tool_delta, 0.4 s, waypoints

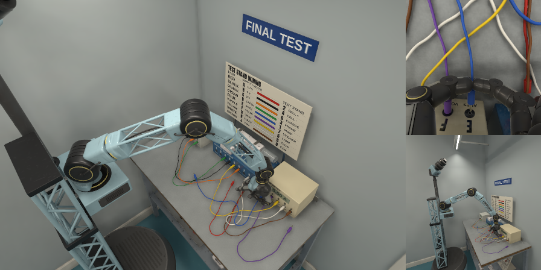R 248 1300 836, 1 100 2, -70 0 72, 0, tips 0 -12 158, 30 120 161, 0 7 161, -30 120 161. Camera 1326, -3 69 72, 100 4 0

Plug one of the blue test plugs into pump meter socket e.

R500501499500500502500t500503498i500500500m500492496r500500499
